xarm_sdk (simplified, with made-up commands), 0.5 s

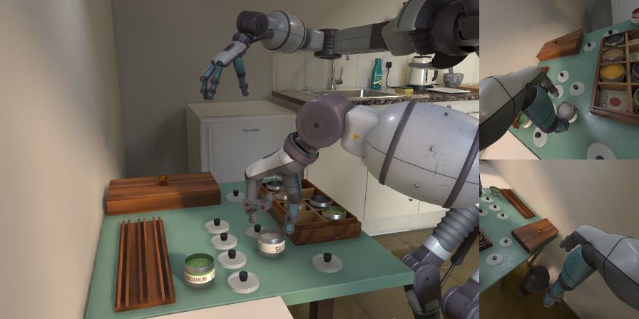R 659 -417 1053, 1 0 -100, 94 34 1, 119, tips 21 -14 152, 30 130 154, 6 130 155. L 703 163 859, 1 0 -100, -65 76 -1, 40, tips 21 -16 153, 21 -100 155, 9 -55 93. Base. Camera 940 857 1196, -23 -93 -28, -97 25 -1
right.set_servo_cartesian([659.2, -417.1, 1052.8, 179.6, 0.0, 110.0])
right.set_gripper_position(850)
right.move_thumb(21.4, -13.6, 151.9)
right.move_index(29.9, 129.6, 153.6)
right.move_middle(5.8, 130.3, 154.5)
left.set_servo_cartesian([702.5, 163.5, 858.5, -179.6, 0.1, -139.6])
left.set_gripper_position(288)
left.move_thumb(21.1, -16.4, 153.3)
left.move_index(21.5, -99.5, 155.1)
left.move_middle(8.7, -54.6, 93.0)
base.move(0.0, 0.0, 0.0)

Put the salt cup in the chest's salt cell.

right.set_servo_cartesian([659.5, -417.0, 1052.5, 179.6, -0.1, 110.0])
right.move_thumb(21.2, -13.5, 151.9)
right.move_index(30.0, 129.5, 153.6)
right.move_middle(5.7, 130.2, 154.5)
left.set_servo_cartesian([702.4, 162.2, 837.5, -179.6, 0.2, -139.6])
left.set_gripper_position(259)
left.move_thumb(21.1, -20.4, 153.3)
left.move_index(21.5, -96.0, 155.1)
left.move_middle(8.8, -54.6, 93.1)
